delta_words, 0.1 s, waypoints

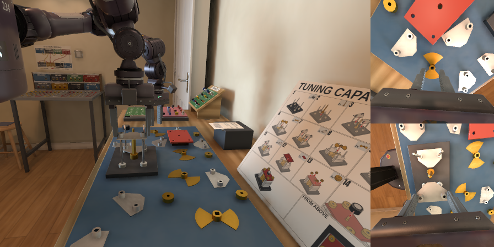R -130 174 494, 0 100 0, 98 0 18, 69. L -113 238 802, 0 100 -1, -66 -1 -75, 32. Base. Camera 1148, 1 29 96, 100 -4 0

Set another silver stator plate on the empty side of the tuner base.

R left 1 down 8 near 1 tipaway 0 close 4 L right 1 tipaway 0 B500500500
